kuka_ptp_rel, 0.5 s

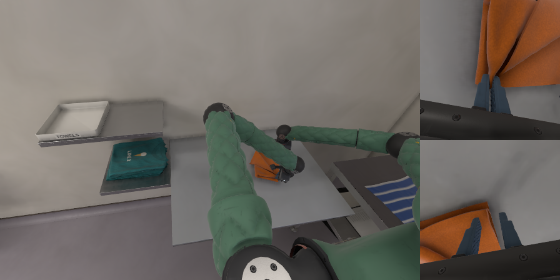R joints 74 37 -98 85 -111 76 77, 855 -228 46, 7 -15 -99, -40 -91 12, 31. L joints 90 2 -127 97 61 -62 -6, 690 -155 37, 36 6 -93, 85 -43 30, 5. Torso joints 829. Base. Camera 31 334 966, 73 -9 -67, -10 -99 2

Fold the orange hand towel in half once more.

R: PTP_REL {A1 0.32, A2 1.24, A3 0.81, A4 1.48, A5 0.49, A6 -1.20, A7 -0.16}
L: PTP_REL {A1 -0.66, A2 0.46, A3 0.72, A4 -0.06, A5 -0.48, A6 -0.65, A7 -0.47}
L: GRIP(0.0)
SET_base({forward 0.0, left 0.0, turn_left 0.05})
